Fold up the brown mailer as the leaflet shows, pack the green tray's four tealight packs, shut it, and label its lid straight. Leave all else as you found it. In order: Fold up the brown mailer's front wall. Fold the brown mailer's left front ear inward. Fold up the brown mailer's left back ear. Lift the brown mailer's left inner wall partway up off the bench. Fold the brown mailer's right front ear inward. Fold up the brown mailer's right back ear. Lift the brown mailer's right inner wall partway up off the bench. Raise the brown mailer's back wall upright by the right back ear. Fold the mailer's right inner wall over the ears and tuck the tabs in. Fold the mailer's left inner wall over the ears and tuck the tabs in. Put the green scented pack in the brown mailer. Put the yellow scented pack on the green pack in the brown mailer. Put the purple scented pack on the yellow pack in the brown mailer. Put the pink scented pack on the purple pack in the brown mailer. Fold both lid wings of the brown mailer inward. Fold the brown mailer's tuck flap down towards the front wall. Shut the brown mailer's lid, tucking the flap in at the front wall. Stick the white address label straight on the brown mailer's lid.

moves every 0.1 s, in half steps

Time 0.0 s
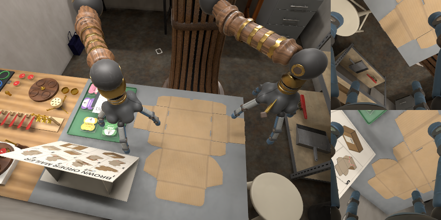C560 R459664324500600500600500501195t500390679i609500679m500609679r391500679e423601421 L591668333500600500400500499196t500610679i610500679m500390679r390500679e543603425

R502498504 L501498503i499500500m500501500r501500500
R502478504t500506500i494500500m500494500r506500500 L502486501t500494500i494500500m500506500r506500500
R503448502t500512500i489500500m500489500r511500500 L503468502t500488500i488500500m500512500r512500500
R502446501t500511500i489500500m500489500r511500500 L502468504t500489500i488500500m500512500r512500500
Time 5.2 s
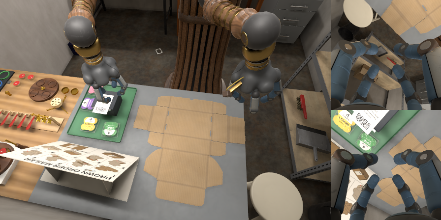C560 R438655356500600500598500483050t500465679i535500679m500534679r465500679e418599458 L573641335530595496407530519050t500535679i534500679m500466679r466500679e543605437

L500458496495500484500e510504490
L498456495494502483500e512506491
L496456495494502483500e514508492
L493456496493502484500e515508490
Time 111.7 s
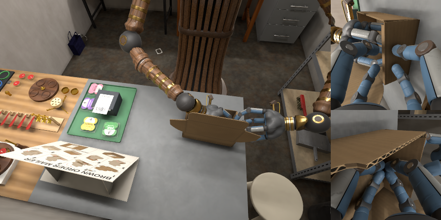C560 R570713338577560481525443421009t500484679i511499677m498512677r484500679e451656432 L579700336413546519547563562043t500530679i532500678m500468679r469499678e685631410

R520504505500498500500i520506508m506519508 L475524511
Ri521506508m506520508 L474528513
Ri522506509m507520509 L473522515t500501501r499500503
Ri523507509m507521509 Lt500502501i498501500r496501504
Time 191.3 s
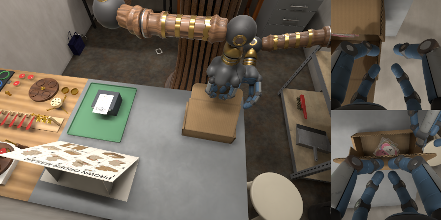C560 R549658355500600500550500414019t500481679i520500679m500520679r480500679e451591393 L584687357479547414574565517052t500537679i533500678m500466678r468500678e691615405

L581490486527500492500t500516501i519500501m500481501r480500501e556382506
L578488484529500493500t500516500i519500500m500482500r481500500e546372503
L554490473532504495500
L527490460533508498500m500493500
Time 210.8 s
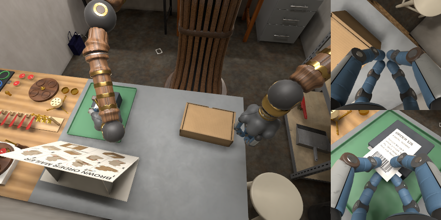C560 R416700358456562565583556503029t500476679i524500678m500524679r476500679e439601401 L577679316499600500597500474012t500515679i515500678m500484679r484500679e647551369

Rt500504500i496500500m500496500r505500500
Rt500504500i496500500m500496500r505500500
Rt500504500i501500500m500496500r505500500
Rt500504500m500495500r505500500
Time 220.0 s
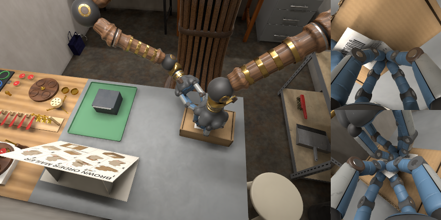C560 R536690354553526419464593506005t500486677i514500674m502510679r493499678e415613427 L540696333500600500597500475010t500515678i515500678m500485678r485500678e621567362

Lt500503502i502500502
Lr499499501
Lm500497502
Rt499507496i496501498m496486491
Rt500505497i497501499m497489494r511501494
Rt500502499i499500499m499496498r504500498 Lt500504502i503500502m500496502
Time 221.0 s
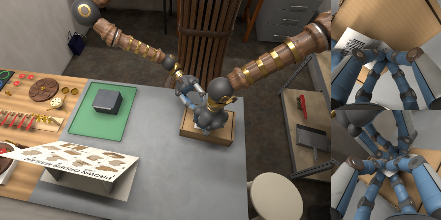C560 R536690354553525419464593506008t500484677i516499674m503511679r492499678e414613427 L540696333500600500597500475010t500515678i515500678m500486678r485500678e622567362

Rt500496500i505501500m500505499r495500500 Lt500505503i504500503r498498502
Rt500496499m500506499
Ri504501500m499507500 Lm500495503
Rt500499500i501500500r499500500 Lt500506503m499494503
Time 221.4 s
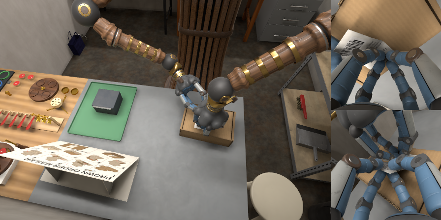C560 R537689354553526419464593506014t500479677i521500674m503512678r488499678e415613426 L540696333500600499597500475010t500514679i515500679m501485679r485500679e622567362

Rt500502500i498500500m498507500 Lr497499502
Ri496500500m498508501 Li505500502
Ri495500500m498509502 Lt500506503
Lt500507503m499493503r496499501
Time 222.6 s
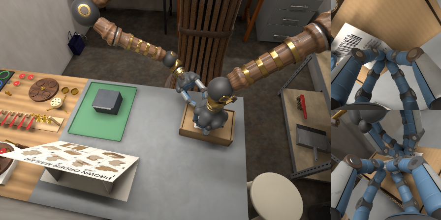C560 R538688359554525420462593504020t500482677i515500674m508521681r488499678e414613427 L540696333500600500597500474010t500515678i516500679m501485678r485499678e622567362

R508502555i499501499m492503500
R513492567i500500499m491501499 Lt500509504m496492504r495500502
R516482578i500499500m490495497 Lm494493504r496501502
R518470582i499500501m489488494 Li503502502
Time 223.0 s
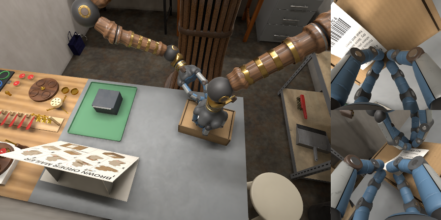C560 R540686370555525420463593504026t500482677i514500673m503527682r488499678e413615430 L539696333500600500597501474014t500516679i518499679m502483679r484499679e622567362

R516460569m493489495 Li500501501
R518464558m496492496 Li500501501m494494504
R513478535i499500500m498493497 Lt500506503m494494503r496501502
Rm499495498 Li499501500m494494503
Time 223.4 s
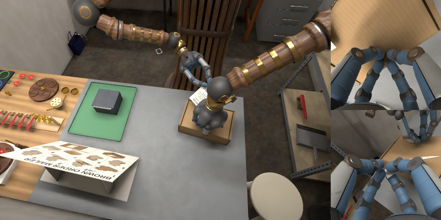C560 R543678383554524419465593505015t500482677i513500674m497517677r487499678e412617432 L539695334499600500597501474014t500517679i518500680m501484679r484499679e622567362

Rm500496499 Lm493494503r497502502
Lt500505503i499501500
Rm501497500
Rm502497500 Li498501500
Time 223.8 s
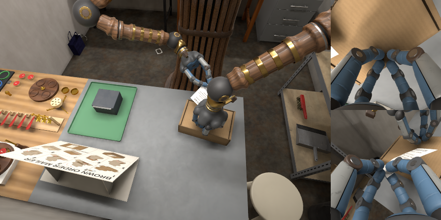C560 R543678382554524419465594504014t500482677i513500674m497515678r487498678e412617432 L539695333499600500597501474014t500517679i517500680m501484679r484499679e622567362

R503502499i499500499m503497500r501502500 Lt500505503
R504502498m504497499 Li499501499m494495502r497503502
Rm504498499 Li499501499m494495502
Lr497504502
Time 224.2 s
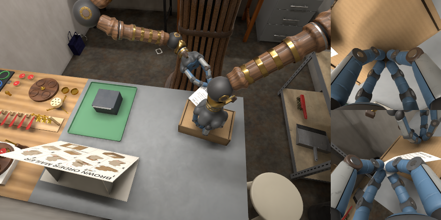C560 R543679382554524419465594504012t500482677i512499674m502514678r488500678e412618432 L539695333499600499597500474013t500516679i515501679m498483679r484499679e622567362

Ri500501500m502500500
Rr500499500 Li501499500m497496502
Lt500505502m498496502
Rm501501500 L507514499t500510502i505499500m499492502r492503502
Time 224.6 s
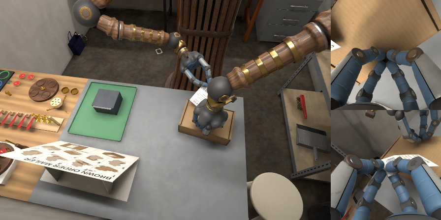C560 R543679382554524419465594504012t500482677i513500674m503514678r488499678e412618432 L539696333500600499597500474013t500516679i516500679m496483679r485500679e622567362

L507496499t500517502i510500500m500485502r485503502
R502500501m501501500 L507482504t500524501i515500500m501477501r477503501
Rm501501500 L504480518t500521500i514500501m502480500r478501500e502484501
L503486531t500505499m503493499r492498499e497482501
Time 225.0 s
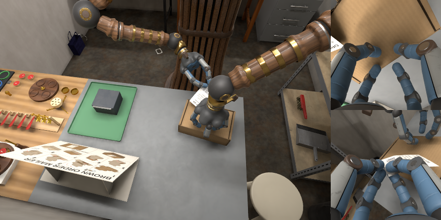C560 R544679381554524419465594505014t500482677i513500674m503515678r488499678e412617432 L540693334500600500597500474054t500538680i528500679m497465680r466503680e623564362

Rm500501500 L501494535t500496499i505500500m503502499r500497499
L500498532t500492499r505498500
L501500531
L500504528m500502500
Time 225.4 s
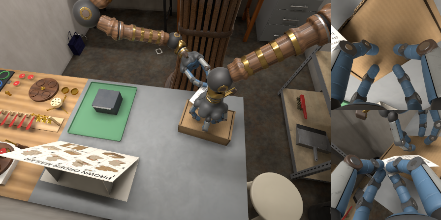C560 R543679382554524419465594505015t500482677i513500674m503516678r488499678e412617432 L540693342500600500597500475048t500533679i533500679m500466679r466501679e623562362

Rm499500500 L501514519
L501522510
L502526505
L502522504e488518498
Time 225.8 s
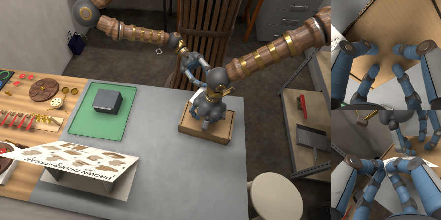C560 R543679382554524419465594505015t500482677i513500674m503516678r488499678e412617432 L540696344500600500597500475046t500533679i533500679m500467679r468501679e623564362

L504520505
Lr498499501
Rm500499500 Lr498498501
hold
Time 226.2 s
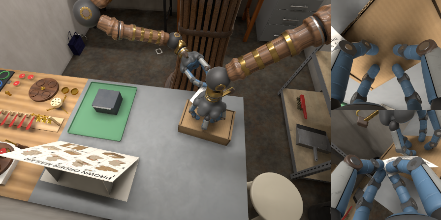C560 R543679382554524419465594504014t500482677i513500674m502516679r488499678e412617432 L540696344500600499597500475046t500533679i533500679m500467678r468501678e622563362

hold
L504508505r497498501
L505482503
L517454498e520472505
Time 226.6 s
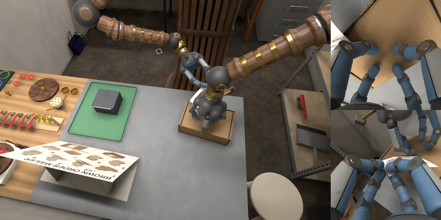C560 R543679382554524419465594505014t500482677i513500674m502515679r488499678e412618432 L540693344500600500597500474046t500533679i533500679m500467679r466499679e623563362

Rm500500501 L546436487r500500501e541456509
L571438480r501501500e561458514
L585446475e573466518
L590452471e575470522
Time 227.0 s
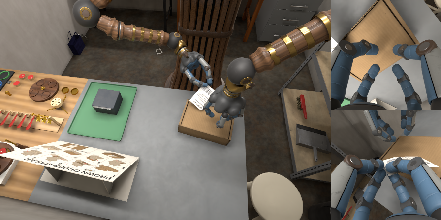C560 R543679382554524419465594504014t500482677i513500674m503516680r488499678e412617432 L553682339500600499597500474046t500533679i533500679m500467679r467500679e636552366

Rm499500499 L591454469e571470524
L575460473
L539478488
hold
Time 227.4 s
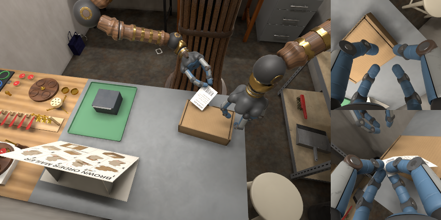C560 R544679382554524419465593505014t500482677i513500674m502516679r488499678e412617432 L569674334499600500597501474046t500533679i533500679m500467679r467500679e649546371

L499500502
Rm501500500
hold
hold
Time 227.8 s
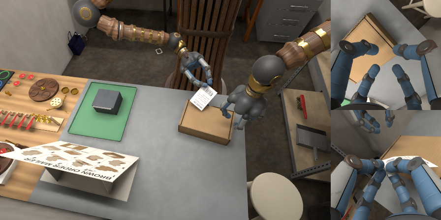C560 R544679382554524419465594505014t500482677i513500674m502516679r488499678e412617432 L568674334500600500597500474046t500533679i533500679m500467679r467500679e648546370

hold
hold
R493498480499490493500 L490504501t500496500i497500500m500504500r504500500
R485498457501480487500 L480508498t500490500i491500500m500510500r510500500
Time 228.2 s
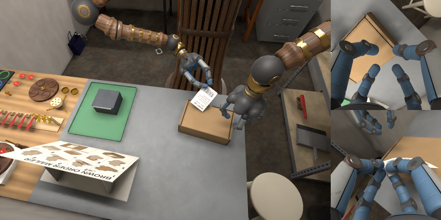C560 R543679379558522422468595503014t500482677i513500674m502516679r488499678e411616433 L567675334500600500597500474043t500531679i532500679m500469679r468500679e648547370

R479498447502478485500 L475508495500502500500t500488500i489500500m500513500r512500500
R478496449500478484500e469480531 L475506495t500488500i488500500m500513500r513500500
R479496451500476484500e473498540 L479506497500502500500t500494500i489500500m500507499r506500499
R479496451500476484500e483494522 L478506499t500495500i495500500m500506499r506500499
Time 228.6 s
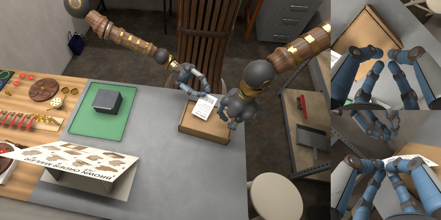C560 R540678369571515432478598499014t500482677i513500674m503516679r488499678e405610438 L563677332500600500596500473018t500518679i520500679m500481679r480500679e644550368

R480498450502478485500 L478508499498502499500t500499499i499500499m500502499r502500499
R482500451501480487500 L481510496t500494497i494500496m500509496r509500496
R486506460501484489500e515482465 L482508495499502502500t500499500i499500500m500501500r501500500e477514492
R492510470505488491500e519488467 L480506495t500494497i491500496m500508496r507500496
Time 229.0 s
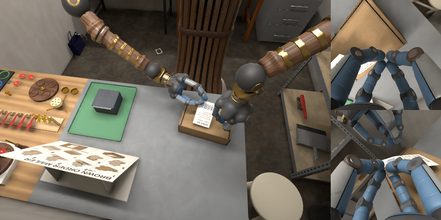C560 R535679358583508444489599498014t500482677i513500674m503516679r488499678e406606434 L557679331500600500596500472009t500514678i516500677m500487677r486500677e639552366

R495512481511496493500m500501500 L479506497500502500500t500490495i485500492m500513492r513500492
R497510489517500494500e510500487 L478506499t500502501i501500502m500498502r498500502
R498506495526500491500e500502500 L479508500500502500500t500502501i501500501m500499501r499500501
R500500500531500490500 L480508498t500504502i504500503m500495503r496500503
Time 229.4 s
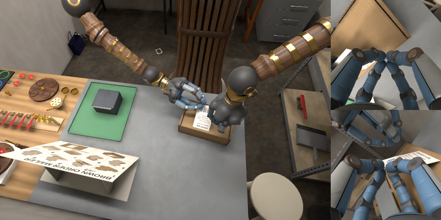C560 R535681355584511447496599514015t500482677i513500674m503516679r488499678e407605432 L552681330500600500596500470007t500514678i514500678m500487678r486500677e634554365

R502500504534500489500 L479508497499502502500t500502501
R504506505535500490500 L480508495497504501500
R504510505534500492500m500499500e505486487 L480508495
R504512505534500492500e504494493 L479508497500502500500
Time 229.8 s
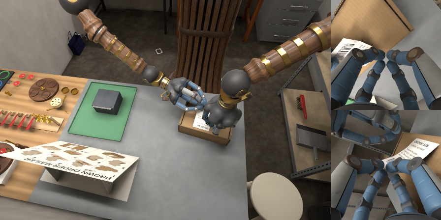C560 R535683356585518450502593537015t500482677i513500674m503516679r488499678e408600429 L548683329500600500595500469012t500515678i515500679m500485679r484500679e630557364

R501516503536502493500e514480476 L478506499
R502516501534502492500e518476469 L479506497
R504510500521500496500e511486481 L488504498
R503502502507500499500
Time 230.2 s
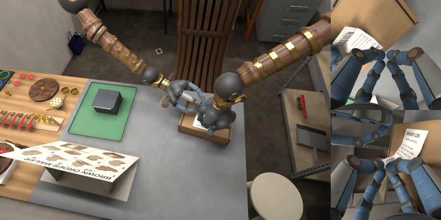C560 R535686356586524455507582557014t500482677i513500674m503516679r488499678e409597425 L543684328500600500595500468012t500515679i515500679m500484679r484500679e626560363

hold
hold
hold
hold
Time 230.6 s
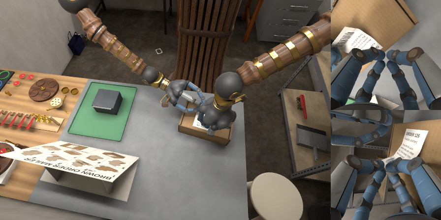C560 R535686356586524454507581557014t500482677i513500674m503516679r488499678e409597426 L543684328500600500595500468012t500515679i515500679m500484679r484500679e626559363

Rm500500501 L502500501500502500500
R502498504
hold
Rm500499500
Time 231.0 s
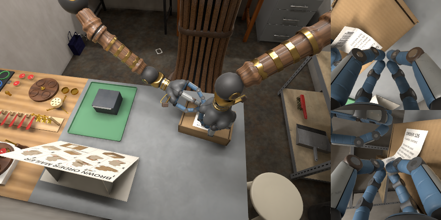C560 R535686357586524454507582557014t500482677i513500674m503516680r488499678e409597426 L543684328500600500594500467012t500515679i515500679m500484679r484500679e626560363

Rm500499499
hold
R501500503500498500500
R500500504500494500500
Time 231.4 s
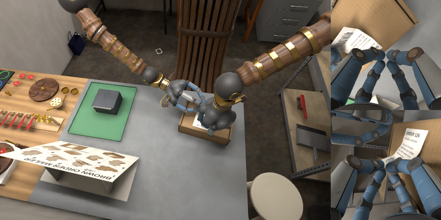C560 R535686357586524456507581558014t500482677i513500674m503515679r488499678e409597425 L543684328500600500595500467012t500515679i515500679m500484679r484500679e626560363

R499500506500494500500
R500500504500496500500
hold
Rm500501499
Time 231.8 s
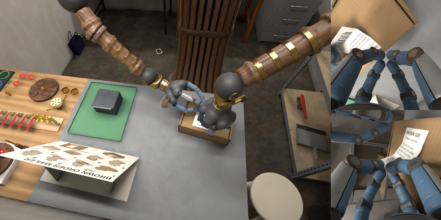C560 R535686357587524458505581558014t500482677i513500674m503515679r488499678e411594423 L543684328500600500595500467012t500515679i515500679m500484679r484500679e626560363

hold
L494506510505500503500
R502498501 L481520526515500506500
Rm500500501 L473534535519500506500e485558494
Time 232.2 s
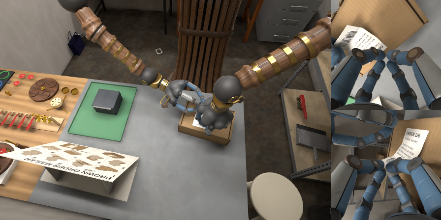C560 R535686357587524458505581558015t500482677i513500674m502516678r488499678e411594423 L540687332497600507594505468012t500516679i515500679m500484679r484500679e626564363

L476540535518500505500e484556496
L487538527511500504500e488544498
L496532519505500503500
L503526511
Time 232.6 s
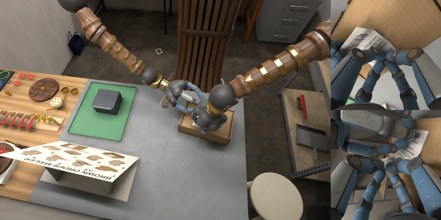C560 R535686357587524458505581558015t500482677i513500674m503516679r488499678e411594423 L537695336495599515594509468011t500515678i515500679m500484679r485500678e624572362

L504520505
L502520504
Rm499499500 L500520504t500503502r497501502
Lt500505503r496501503
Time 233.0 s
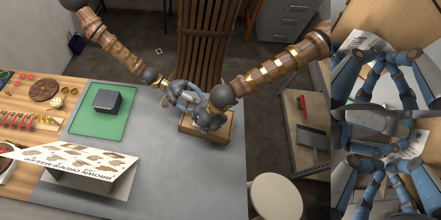C560 R535686357587524458505581558014t500482677i513500674m502516679r488499678e411594422 L538696336495599514594509468009t500513677i515500679m500484679r487499677e624573362

Lt500505504r495502503
Lt500506504r495502504
Lt500507504r494502504
Lt500508504
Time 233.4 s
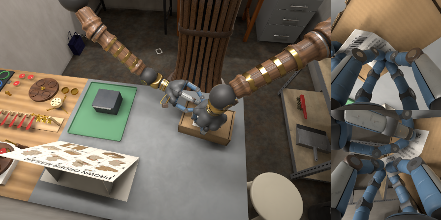C560 R535686357587524458505581558014t500482677i513500674m502516679r488499678e411594422 L538696336496599514594509468009t500513677i515500679m500484679r487499677e624573362

Lt500508505r493502505
Lt500508505r492502505
Rm501500499 Lt500509505r491502505
Rt500498501i503500501m500503500r496500500 Lt500509505
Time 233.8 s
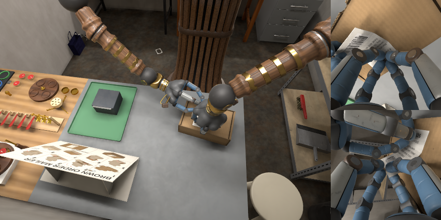C560 R535686357587524458505581558014t500482677i513500674m502515679r488499678e411594422 L537695336496599514594509468010t500513678i515500679m500484679r488500678e624573362

Rt500491501i512500503m499515499r484501500 Lt500510505r490502505
Rt500489502i515500504m498518500r483501501 Lr489502505
Rm498518499 Lt500511505
Ri508500502m498511499 Lt500511506r488502505
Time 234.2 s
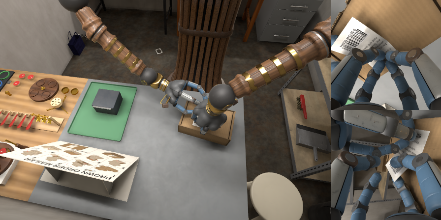C560 R535686357587524458506582558042t500471679i527500678m501533678r472500679e411594422 L537695336496599514594509468010t500514678i515500679m500484679r487500678e623573362

Ri504500501m498506499 Lr487502505
Rt500499500 Lt500512506r487502506
Rm498503501 Lr487502506
Rm498502501 Lt500513506r487502506
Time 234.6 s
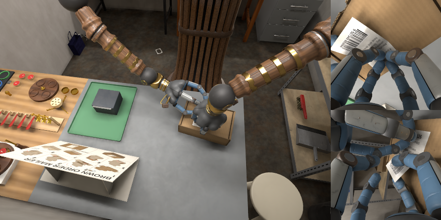C560 R535686357587524458505581558044t500470679i529500678m500534678r471500679e411593422 L537695336496599514594509468010t500514678i515500679m500484679r486500678e623573362

Rm498501501 Lt500514506r486502506
Rm499500501 Lr486501506
R499500506m499499501 Lt500514506r486501506
R497498517m499499501e485516522 Lr485500506
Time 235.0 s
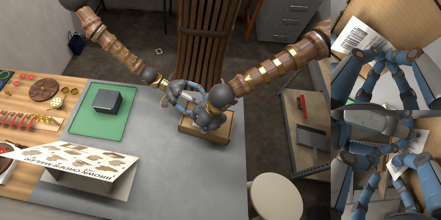C560 R535686358587524458505581558044t500470679i529500678m499534679r471500679e411594423 L537695337496599514594509468011t500515678i515500679m500484679r486501678e623573362

R499498527m500498501e478526536
R498498529m501497500e481518530 Lt500514507r485500507
R497496530m501497500e485506522
R497496530 Lt500514507r485499507
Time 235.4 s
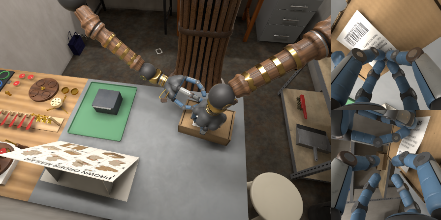C560 R534685365587524458505582558041t500470679i529500678m500531679r471500679e406598430 L537695337496599514594509468011t500515678i515500679m500484679r485502678e623573362

R491492536 Lt500515507
R475486548 Lr485498507
R464478560 Lt500515506r484498507
R458472561
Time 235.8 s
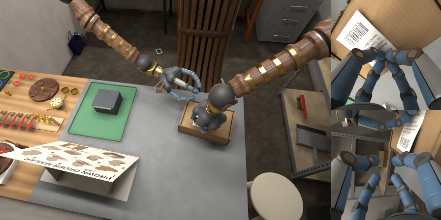C560 R527682376587524457506581558041t500470679i529500678m500530679r471500679e400594439 L537695337496599514594509468012t500515678i515500679m500484679r485502678e623573362

R458472561 Lr484497507
R457472560e473454540 Lt500514506
R462478554e473468547
R481486530 Lr483496507
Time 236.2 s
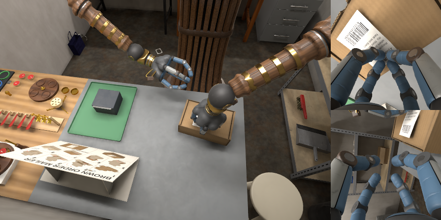C560 R518676388587524457506582558040t500470679i529500678m500530679r471500679e392586450 L537695337495599514594509468012t500516678i515500679m500484679r485502678e623573362

Lt500513506r483495507
R504500498
Lr483494507
hold
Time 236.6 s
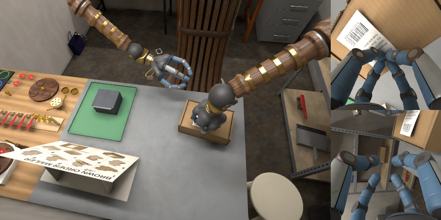C560 R518676388587524458505581558040t500470679i529500678m500530679r471500679e392585451 L537695337495599514594509468011t500515678i515500679m500484679r485501678e623573362

L505522503t500514506i502500500m500499500r481494508
L505508503t500521506i507500500m500493500r474494507
L506488506t500528505i512500500m500488500r467494506e503494499
L507482513498500499500t500532503i516500500m500484500r462495504e502476501
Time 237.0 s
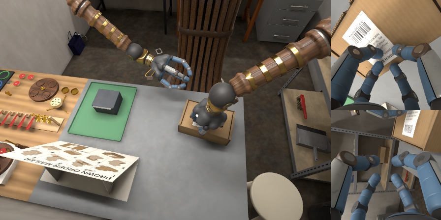C560 R518676388587524458506581558040t500470679i529500678m500530679r471500679e392585451 L537693337496599514594509468040t500536683i523500679m500477679r464496683e624572362

L507486525492500498500t500517499r471499500
L507490536488500498500t500496496r498502497
L507490536486500497500t500487496r515504496
L507496536489500496500t500488498r519504497
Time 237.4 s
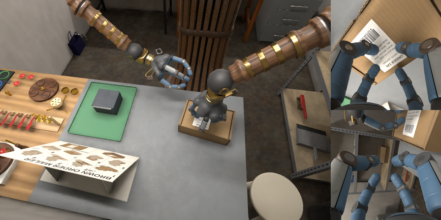C560 R518676388587524458506581558040t500470679i529500678m500530679r471500679e392585451 L538692344498600505595503468050t500537679i533500679m500467679r457498681e624564362

L505502532489500496500t500494499r514503498
L506512522490500497500e484488500
L504520509t500499500e485506498
L502526504e490524497
